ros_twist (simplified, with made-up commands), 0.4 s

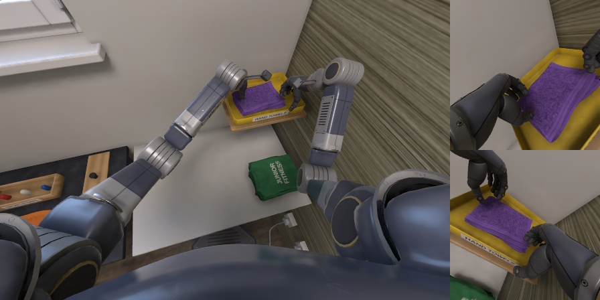R 569 -310 1197, 4 6 -100, 99 16 5, 64, tips 15 7 124, 21 87 125, 4 86 125, -12 87 121, -27 86 110. L 642 -144 1194, 14 -20 -97, -97 19 -18, 37, tips 15 -21 124, 21 -72 125, 4 -73 125, -12 -74 122, -28 -75 109. Base. Head -6 60. Camera 101 -8 1665, 49 -5 -87, -11 -99 0

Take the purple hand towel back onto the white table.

right_twist: {linear: {x: 0.000, y: -0.002, z: 0.000}, angular: {x: 0.00, y: 0.00, z: 0.00}}
right_gripper: {position: 0.065}
right_thumb: {thumb_x: 0.000, thumb_y: 0.000, thumb_z: 0.000}
right_index: {index_x: 0.000, index_y: 0.000, index_z: 0.000}
right_middle: {middle_x: 0.000, middle_y: 0.000, middle_z: 0.000}
right_ring: {ring_x: 0.000, ring_y: 0.000, ring_z: 0.000}
right_little: {little_x: 0.000, little_y: 0.000, little_z: 0.000}
left_twist: {linear: {x: -0.069, y: -0.011, z: 0.004}, angular: {x: -0.01, y: -0.06, z: 0.07}}
left_gripper: {position: 0.037}
left_thumb: {thumb_x: 0.000, thumb_y: 0.000, thumb_z: 0.000}
left_index: {index_x: 0.000, index_y: 0.000, index_z: 0.000}
left_middle: {middle_x: 0.000, middle_y: 0.000, middle_z: 0.000}
left_ring: {ring_x: 0.000, ring_y: 0.000, ring_z: 0.000}
left_little: {little_x: 0.000, little_y: 0.000, little_z: 0.000}
cmd_vel: {linear: {x: 0.000, y: 0.000}, angular: {z: 0.000}}
head: {pan: 0.00, tilt: 0.00}
